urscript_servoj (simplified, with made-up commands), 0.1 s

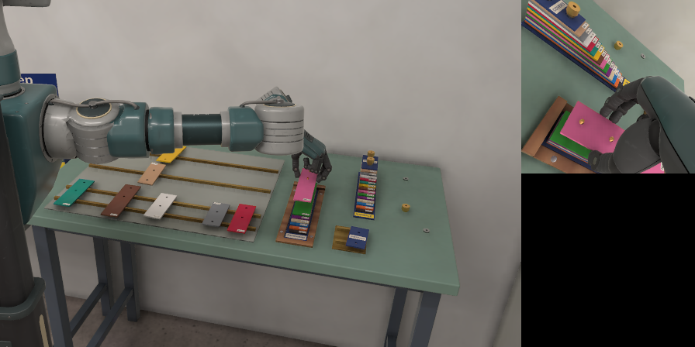R joints 104 85 -117 90 -125 88 -69, 423 -605 73, 2 -1 -100, -18 -98 1, 42, tips 15 17 125, 23 75 126, 7 75 125, -10 40 63, -22 39 57. Torso joints 684. Base. Camera -862 -474 768, 88 0 -48, 2 -100 4
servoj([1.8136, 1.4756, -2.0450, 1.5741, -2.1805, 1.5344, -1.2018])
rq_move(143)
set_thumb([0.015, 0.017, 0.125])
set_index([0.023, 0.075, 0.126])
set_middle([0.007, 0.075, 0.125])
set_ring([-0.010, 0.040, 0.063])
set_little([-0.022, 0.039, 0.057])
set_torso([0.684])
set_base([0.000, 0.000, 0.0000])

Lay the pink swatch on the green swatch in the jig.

servoj([1.8028, 1.4715, -2.0491, 1.5724, -2.1800, 1.5240, -1.1911])
rq_move(182)
set_thumb([0.015, 0.021, 0.125])
set_index([0.023, 0.073, 0.126])
set_middle([0.007, 0.073, 0.125])
set_base([0.000, 0.000, 0.0002])
